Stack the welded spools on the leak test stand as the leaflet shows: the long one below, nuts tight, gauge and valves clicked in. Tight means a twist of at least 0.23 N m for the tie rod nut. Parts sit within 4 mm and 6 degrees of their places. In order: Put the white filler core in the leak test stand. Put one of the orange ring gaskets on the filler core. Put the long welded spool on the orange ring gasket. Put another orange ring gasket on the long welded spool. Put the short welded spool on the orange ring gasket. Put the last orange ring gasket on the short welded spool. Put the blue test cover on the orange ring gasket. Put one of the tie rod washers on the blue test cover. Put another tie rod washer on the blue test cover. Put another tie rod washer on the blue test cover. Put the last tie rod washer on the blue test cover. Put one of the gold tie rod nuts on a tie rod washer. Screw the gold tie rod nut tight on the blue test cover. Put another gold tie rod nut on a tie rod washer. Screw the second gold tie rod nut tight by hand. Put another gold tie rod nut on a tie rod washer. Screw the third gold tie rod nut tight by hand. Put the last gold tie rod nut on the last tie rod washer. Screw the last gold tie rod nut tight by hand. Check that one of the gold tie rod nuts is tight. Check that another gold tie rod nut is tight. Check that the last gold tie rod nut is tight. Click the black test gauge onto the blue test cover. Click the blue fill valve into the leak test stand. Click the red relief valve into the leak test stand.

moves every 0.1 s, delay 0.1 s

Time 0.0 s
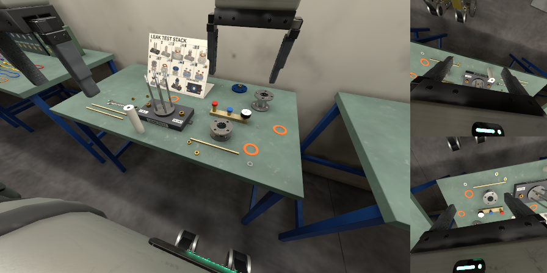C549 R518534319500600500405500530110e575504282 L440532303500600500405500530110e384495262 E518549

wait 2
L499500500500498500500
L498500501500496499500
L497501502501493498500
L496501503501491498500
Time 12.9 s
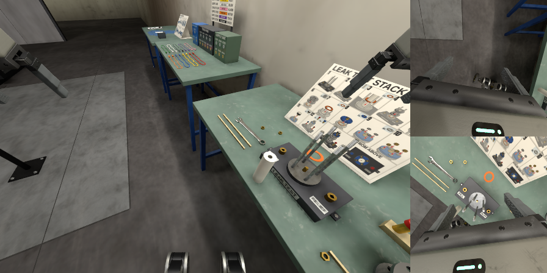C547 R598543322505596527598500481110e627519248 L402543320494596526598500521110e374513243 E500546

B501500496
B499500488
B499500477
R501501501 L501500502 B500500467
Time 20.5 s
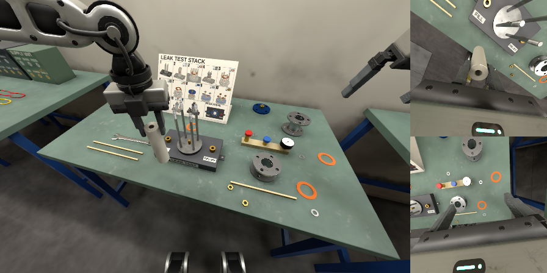C546 R598543322505596527598500481110e627519250 L467561314500600500599500511038e403496282 E500546

L516440513500511500500
L517443520500511500500
L518451528501511500500
L519470537501511500500
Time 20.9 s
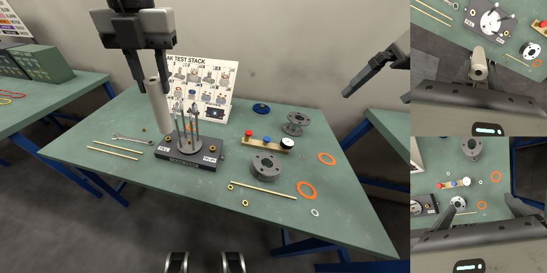C546 R598543322505596527598500481110e627519250 L474534320500600499600500494038e413488282 E500546

L519492544501511500500
L516516542500509500500
L511534534501507500500
L505541520501505500500e505516512
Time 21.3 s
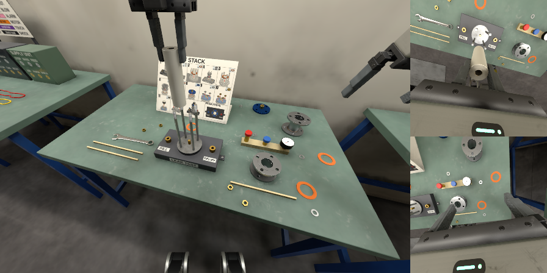C546 R598543322505596527598500481110e627519249 L482529337500600499598500478038e429490291 E500546

L501542509
L500542503
L500542501
L499541500
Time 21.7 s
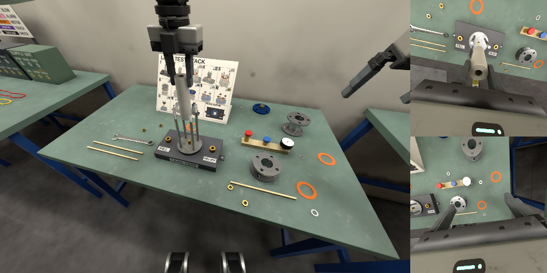C546 R598543322505596527598500481110e627519249 L484547342500600500596500473038e429497295 E500546

L499539500
L500538500
L500535500
L500526500
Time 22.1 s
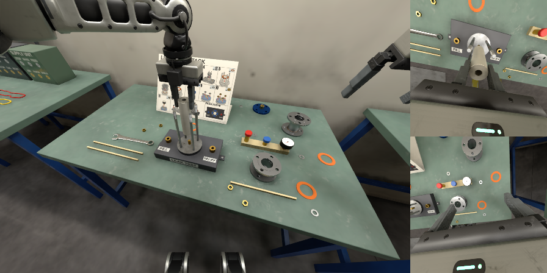C546 R598543322505596527598500481110e627519249 L484567342500600500596500474038e427506299 E500546

L500515500
L500506499
hold
L500500500
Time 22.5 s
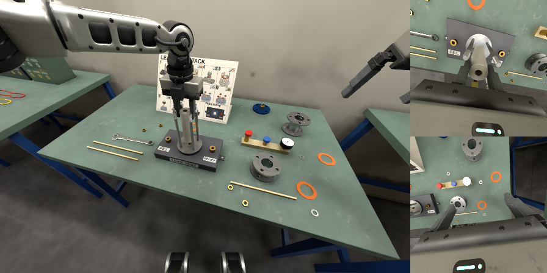C546 R598543322505596527598500481110e627519249 L484573342500600500596500474038e427508299 E500546

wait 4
L500500500
L500502501
L500504502
L500505501
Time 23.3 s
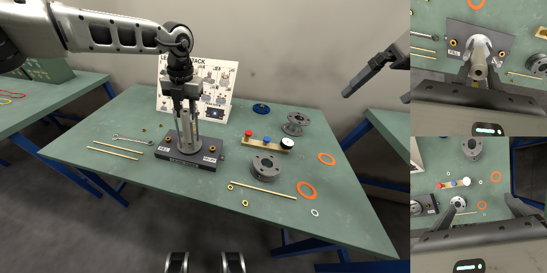C546 R598543322505596527598500481110e627519249 L484574343500600500596500474038e427508300 E500546

L500505500
L500505500
L500505500
L500505500
